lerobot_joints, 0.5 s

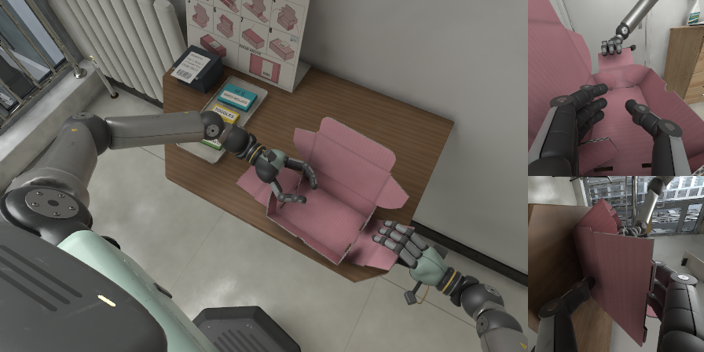R joints 57 46 -95 73 -7 63 46, 538 -105 75, -6 99 -10, -2 10 99, 60, tips 0 -40 145, 23 38 146, 0 38 146, -23 38 146. L joints 36 53 -63 88 -30 43 110, 514 107 80, 10 -98 -18, -97 -6 -23, 26, tips 0 23 145, 23 -21 146, 0 -21 146, -23 -25 147. Torso joints 743. Base. Camera 185 -116 913, 31 35 -88, 68 -73 -6
{"right_j1.pos": 57.0, "right_j2.pos": 46.3, "right_j3.pos": -94.9, "right_j4.pos": 72.5, "right_j5.pos": -7.1, "right_j6.pos": 62.8, "right_j7.pos": 46.2, "right_grip.pos": 48, "right_thumb_x.pos": 0.0, "right_thumb_y.pos": -40.0, "right_thumb_z.pos": 145.4, "right_index_x.pos": 23.0, "right_index_y.pos": 37.8, "right_index_z.pos": 146.4, "right_middle_x.pos": 0.0, "right_middle_y.pos": 37.8, "right_middle_z.pos": 146.1, "right_ring_x.pos": -23.0, "right_ring_y.pos": 37.8, "right_ring_z.pos": 146.2, "left_j1.pos": 36.3, "left_j2.pos": 53.3, "left_j3.pos": -62.8, "left_j4.pos": 88.3, "left_j5.pos": -30.0, "left_j6.pos": 42.7, "left_j7.pos": 110.3, "left_grip.pos": 21, "left_thumb_x.pos": 0.0, "left_thumb_y.pos": 22.9, "left_thumb_z.pos": 144.5, "left_index_x.pos": 23.0, "left_index_y.pos": -20.8, "left_index_z.pos": 146.3, "left_middle_x.pos": 0.0, "left_middle_y.pos": -20.9, "left_middle_z.pos": 146.3, "left_ring_x.pos": -23.0, "left_ring_y.pos": -24.6, "left_ring_z.pos": 147.1, "t1.pos": 743.2, "forward.pos": 0.0, "left.pos": 0.0, "turn_left.pos": 0.0}

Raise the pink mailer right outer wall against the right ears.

{"right_j1.pos": 65.3, "right_j2.pos": 50.6, "right_j3.pos": -100.8, "right_j4.pos": 79.4, "right_j5.pos": -13.3, "right_j6.pos": 57.3, "right_j7.pos": 44.5, "right_grip.pos": 48, "right_thumb_x.pos": 0.0, "right_thumb_y.pos": -39.9, "right_thumb_z.pos": 144.4, "right_index_x.pos": 23.0, "right_index_y.pos": 38.4, "right_index_z.pos": 146.2, "right_middle_x.pos": 0.0, "right_middle_y.pos": 38.1, "right_middle_z.pos": 145.9, "right_ring_x.pos": -23.0, "right_ring_y.pos": 37.9, "right_ring_z.pos": 146.1, "left_j1.pos": 36.1, "left_j2.pos": 58.0, "left_j3.pos": -59.9, "left_j4.pos": 91.6, "left_j5.pos": -31.3, "left_j6.pos": 44.8, "left_j7.pos": 112.7, "left_grip.pos": 46, "left_thumb_x.pos": 0.0, "left_thumb_y.pos": 40.0, "left_thumb_z.pos": 144.6, "left_index_x.pos": 23.0, "left_index_y.pos": -38.8, "left_index_z.pos": 146.4, "left_middle_x.pos": 0.0, "left_middle_y.pos": -38.6, "left_middle_z.pos": 146.3, "left_ring_x.pos": -23.0, "left_ring_y.pos": -38.2, "left_ring_z.pos": 146.3, "t1.pos": 743.2, "forward.pos": -0.1, "left.pos": 0.0, "turn_left.pos": 0.0}
